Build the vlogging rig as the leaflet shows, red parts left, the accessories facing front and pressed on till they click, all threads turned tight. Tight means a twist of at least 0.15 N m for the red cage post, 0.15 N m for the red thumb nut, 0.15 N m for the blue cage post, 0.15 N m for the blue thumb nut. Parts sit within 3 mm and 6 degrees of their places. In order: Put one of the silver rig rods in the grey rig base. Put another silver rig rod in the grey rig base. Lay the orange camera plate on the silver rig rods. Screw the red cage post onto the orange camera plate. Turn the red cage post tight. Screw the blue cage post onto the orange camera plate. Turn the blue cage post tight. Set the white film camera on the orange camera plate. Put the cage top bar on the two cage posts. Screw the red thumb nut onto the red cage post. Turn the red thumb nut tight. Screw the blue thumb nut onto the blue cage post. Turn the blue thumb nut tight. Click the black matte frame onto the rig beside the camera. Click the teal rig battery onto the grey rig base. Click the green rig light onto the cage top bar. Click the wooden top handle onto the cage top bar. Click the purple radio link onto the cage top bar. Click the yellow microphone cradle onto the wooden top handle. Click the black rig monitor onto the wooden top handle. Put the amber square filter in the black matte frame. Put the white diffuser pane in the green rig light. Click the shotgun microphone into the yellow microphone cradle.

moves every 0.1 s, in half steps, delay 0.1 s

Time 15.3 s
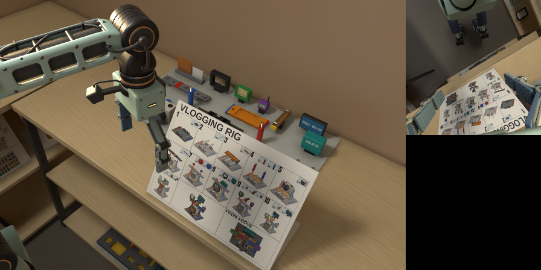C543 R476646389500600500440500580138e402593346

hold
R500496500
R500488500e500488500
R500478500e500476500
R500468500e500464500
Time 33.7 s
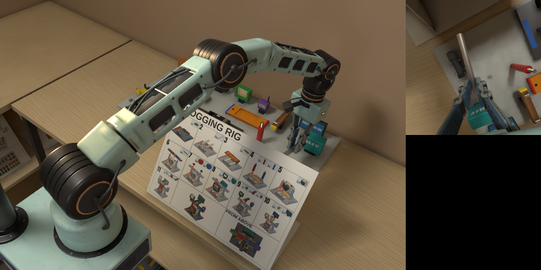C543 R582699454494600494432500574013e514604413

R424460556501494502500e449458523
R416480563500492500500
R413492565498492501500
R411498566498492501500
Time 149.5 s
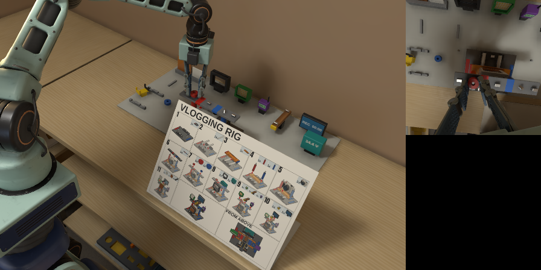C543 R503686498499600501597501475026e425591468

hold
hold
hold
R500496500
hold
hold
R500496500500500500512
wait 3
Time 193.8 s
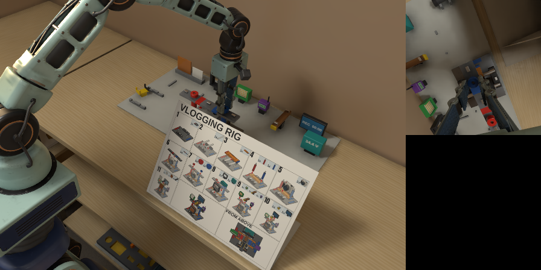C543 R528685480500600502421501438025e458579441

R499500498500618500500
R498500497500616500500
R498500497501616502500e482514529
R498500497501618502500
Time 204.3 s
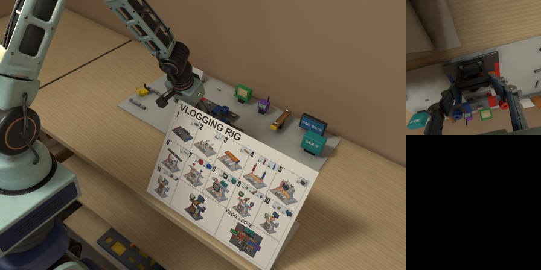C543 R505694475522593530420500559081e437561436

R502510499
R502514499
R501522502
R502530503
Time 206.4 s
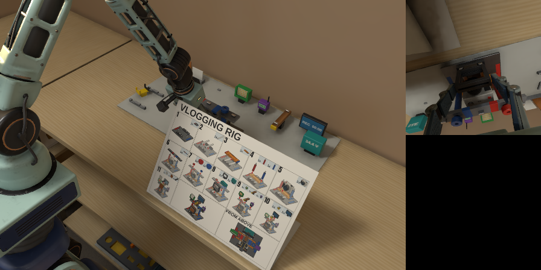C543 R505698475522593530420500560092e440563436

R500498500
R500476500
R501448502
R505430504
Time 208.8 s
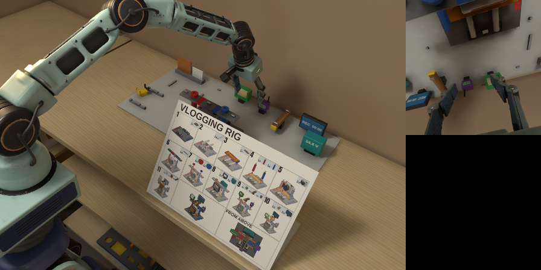C543 R551696511523593530420500560083e461602455

B500497500
B500493500
B500489500
B500485500
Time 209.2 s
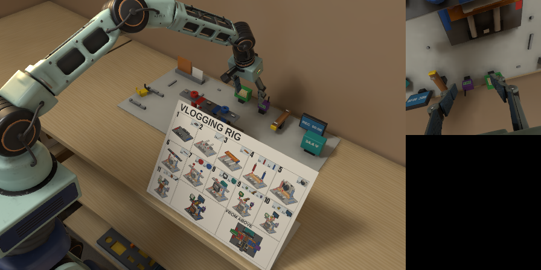C543 R552696510523592530420500560083e462602454

B500481500
B500477500
B500474500
B500470500
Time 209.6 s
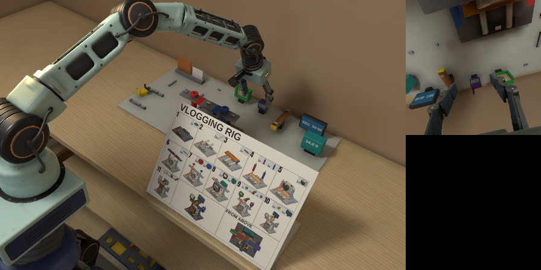C543 R559696505523592530420500560083e468602449

B500468500
B500465500
B500464500
B500464500
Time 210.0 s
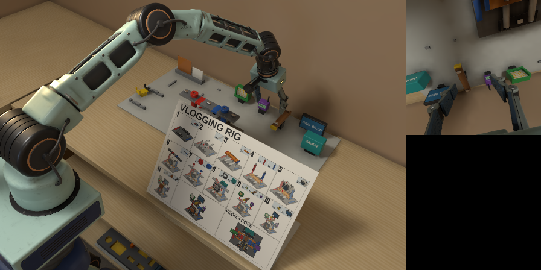C543 R570696497523592530420500560083e479602441

B500463499
B500463499
B500464500
B500464500
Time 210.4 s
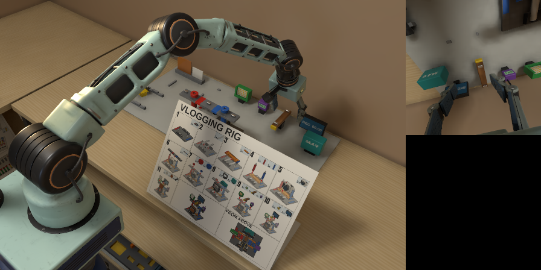C543 R583696486523592530420500560083e492602431

B500466500
B500468500
B500472500
B500475500
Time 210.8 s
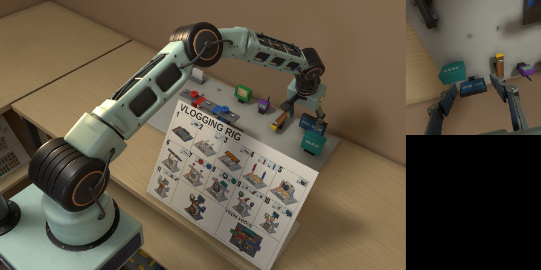C543 R595696477523592530420500560083e504602421

B500477500
B500481500
B500485500
B500490500
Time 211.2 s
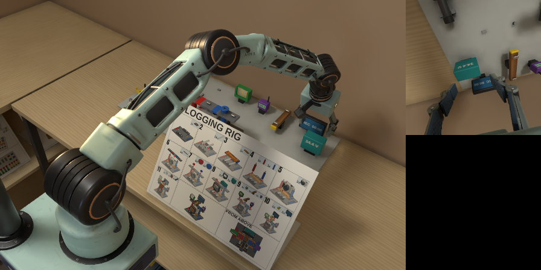C543 R603696471523592530420500560083e512602415

B500494500
hold
hold
R497518502
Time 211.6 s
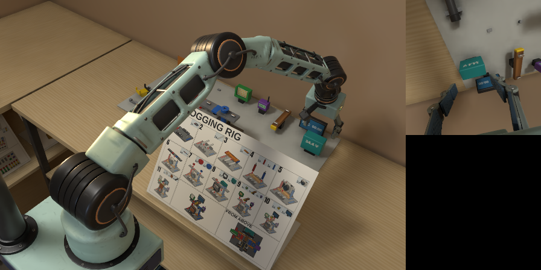C543 R605696469523592530420500560083e514602413

R495540503
R497558502
R500564500
R500552500
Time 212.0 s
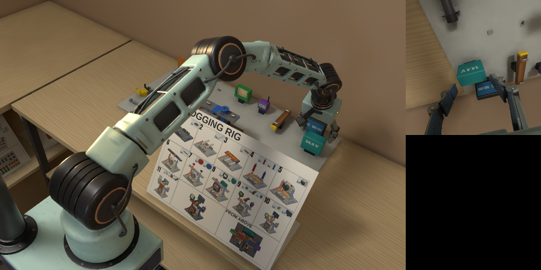C543 R604704470523593530420500560083e515605414

R499538498
R500518500
R500508500
hold
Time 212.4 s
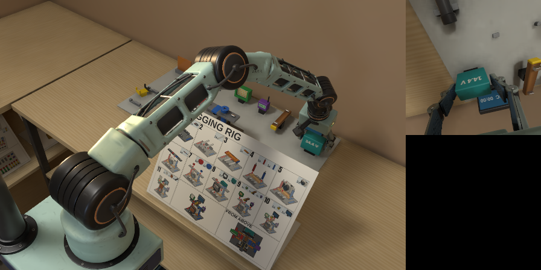C543 R604712470523593530420500560084e517610414

R500500500500500500460
R500500500500500500460
R500500500500500500460
R500500500500500500460
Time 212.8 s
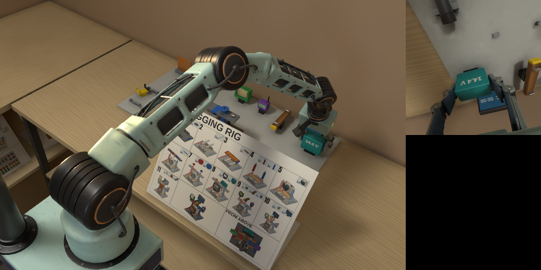C543 R604712470523592530420500560070e517610414

R500500500500500500490
R500500500500500500490
R500494500500500500490
R499470498
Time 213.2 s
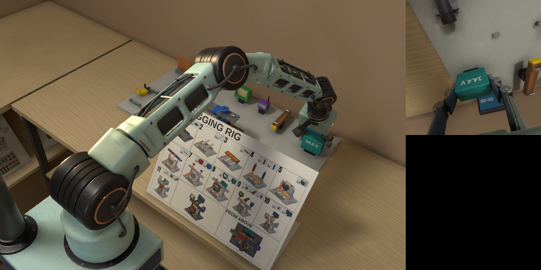C543 R604712470523592530420500560069e517610414

R497440499
R486420504
R474414511e461444504
R451422519e447442512
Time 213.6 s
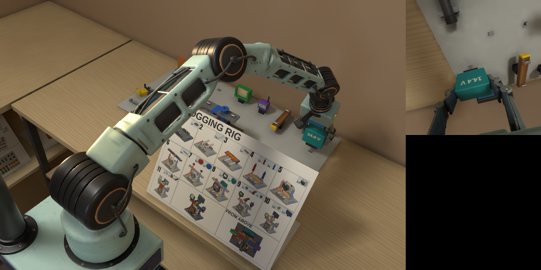C543 R603702470523592531420500560069e514603414

R430440527
R414466534
R404486538
R399498541
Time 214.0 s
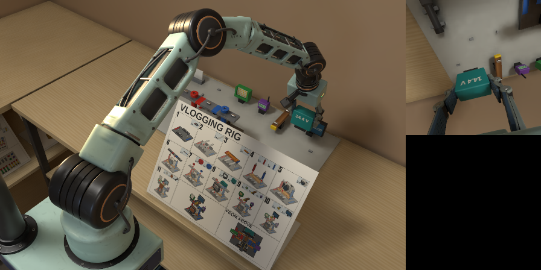C543 R589689475523592531420500560069e501590417

R400502542
R398506544e429484518
R400506542e429488518
R400506543e430490515
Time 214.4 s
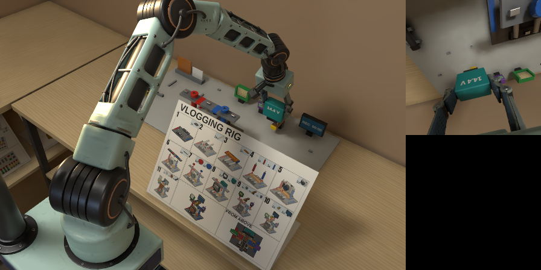C543 R567690484523592530420500560069e486584420

R404502542
R416504535
R433504528
R441504525
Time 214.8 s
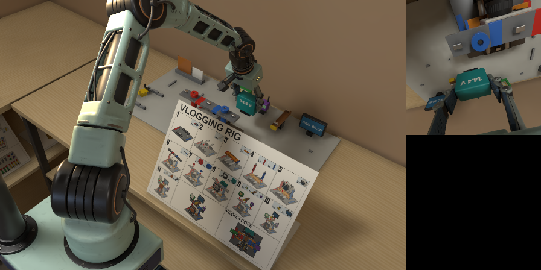C543 R546691493523592530420500561069e472583423

R444504523
R444506523
R446508522
R454512520
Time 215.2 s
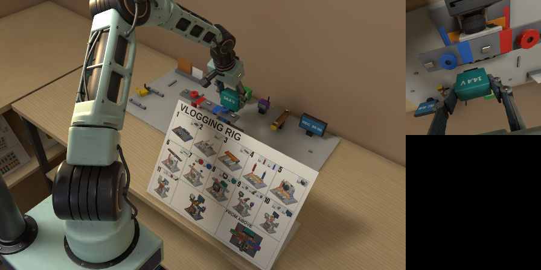C543 R534692498523593530420500560069e464583424

R462516515
R480512509
hold
hold
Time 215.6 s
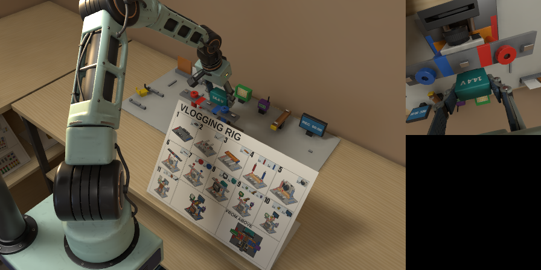C543 R526695502523593530420500561069e459585426

hold
R498516501502500499500e497510506
R499534503
R501534502
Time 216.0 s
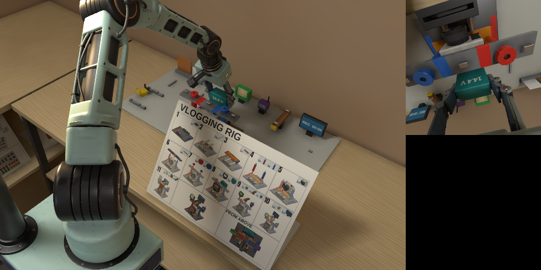C543 R526697502523592530420500560069e459586426

R500524500
R500516500
R500512500
R500510500
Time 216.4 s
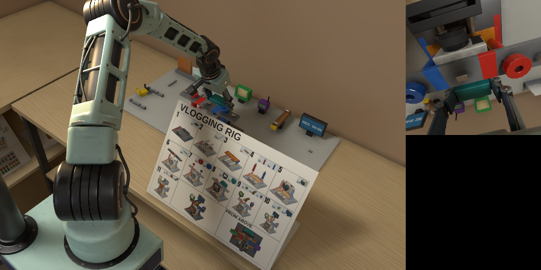C543 R526703502523592531420500560069e460589428

R500512500
R501516502
R502524503
R503528505
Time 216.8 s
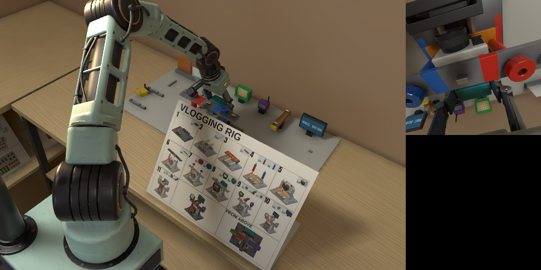C543 R526704502523592531420500560069e461590429

R503528505
hold
R503524505
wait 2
R501510502
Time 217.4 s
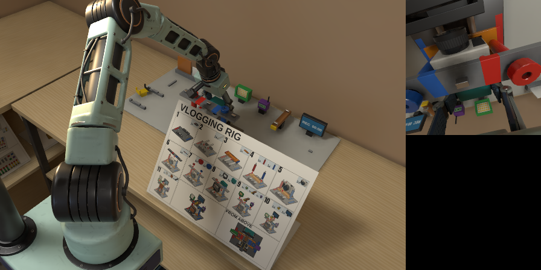C543 R526706502523592531420500560069e461591429

R498500501
R497496499
hold
hold
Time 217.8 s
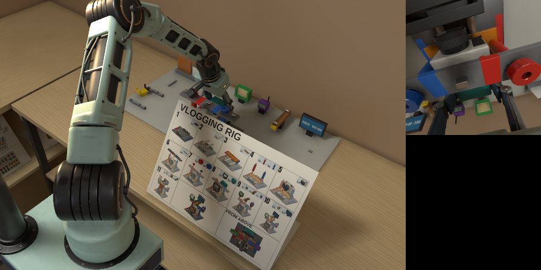C543 R526706502523592531420500561069e461590429

hold
R500500500500500500510
hold
hold
hold
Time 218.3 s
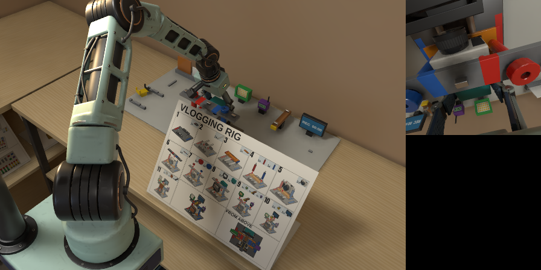C543 R526705502524592531420500561079e461590429

R499496498
R499474498
R501450502
R506434506
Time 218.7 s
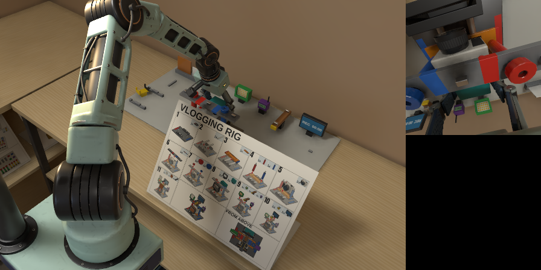C543 R525703502523592531420500560079e460588428

R512436516502500499500e492484491
R525460534e504510507
R538484552503500498495e522536522
R547502561503500498500
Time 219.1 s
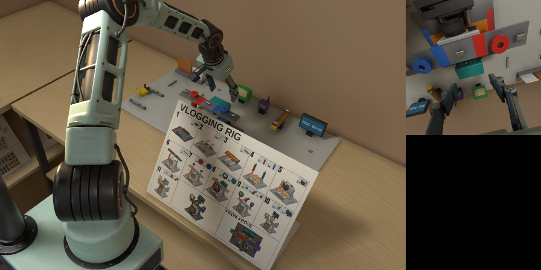C543 R528691506524592532420500560079e460586427

R547508561505500497500
R547510561507500496500
R549514564507500496500
R550520566505500497500
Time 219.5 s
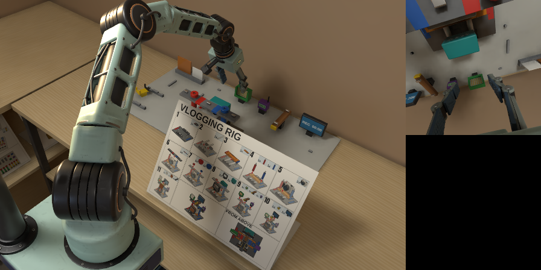C543 R538692519526590534421500561074e468598432

R547526561505500497500
R538530549507500496500
R526532533
R513520518
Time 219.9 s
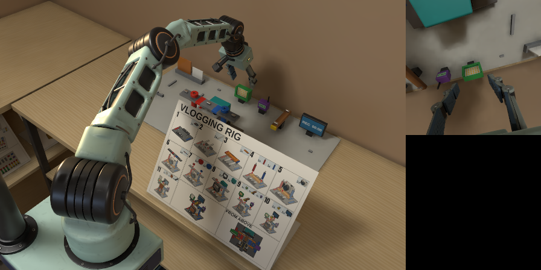C543 R548697532528589536421500561074e480616436

R504508507
hold
hold
R498524501
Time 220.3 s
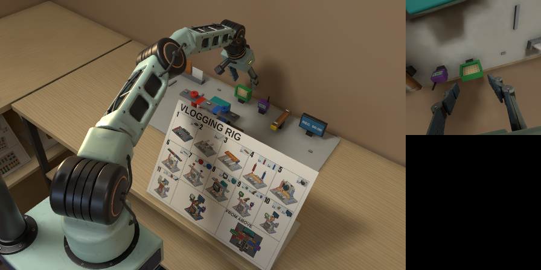C543 R550700534529588537421500561074e483621436

R498546501500498500500
R501552502
R501540502
R500526500
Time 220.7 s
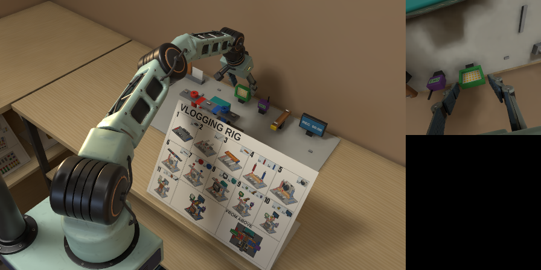C543 R550707534528588537420500560074e484625436

hold
R500502500
R500500500500500500460
R500500500500500500460
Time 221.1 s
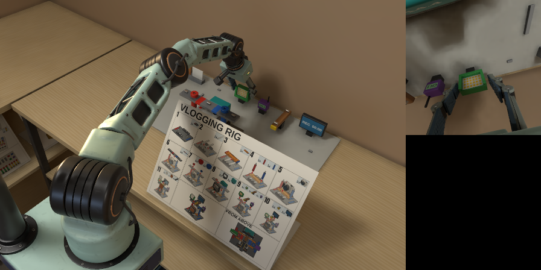C543 R550711534528588538420500560074e485628436

R500500500500500500460
R500500500500500500460
R500500500500500500490
R500500500500500500490
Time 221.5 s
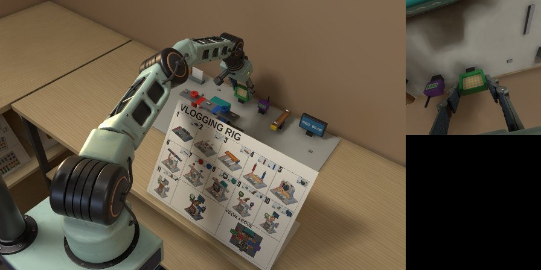C543 R550711534528588538420500560059e485628436

R500496500500500500490
R499472498
R495444496
R480424489e459434501
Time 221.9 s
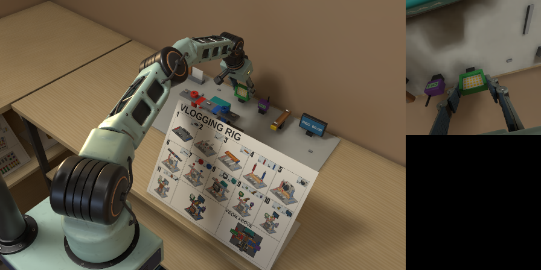C543 R550709534528588538420500560059e484626436

R465422479e443416498
R451426471e432408491
R437432460
R427440455
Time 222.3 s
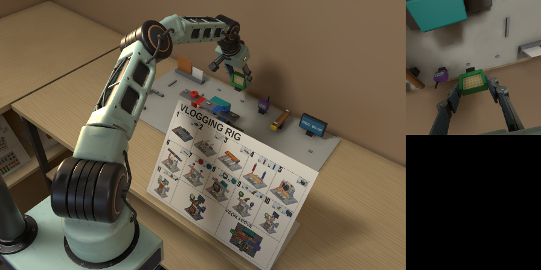C543 R543692530528588538420499560059e473608435

R422446453
R421450451
R421452451
R419452452
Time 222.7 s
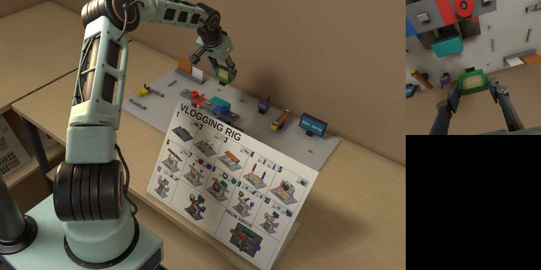C543 R526680520528588539420499560059e457588428

R422456453
R432460459e438460457
R437466463e443468459
R438472465
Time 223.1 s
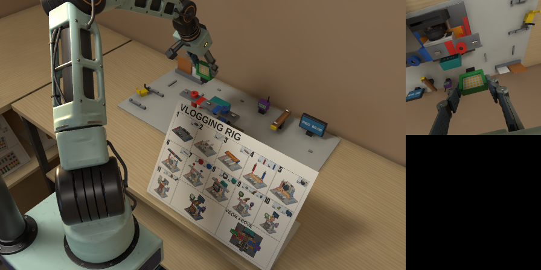C543 R510671510528588538420499560059e443576417

R442482464
R453504472
R468522481
R484520493
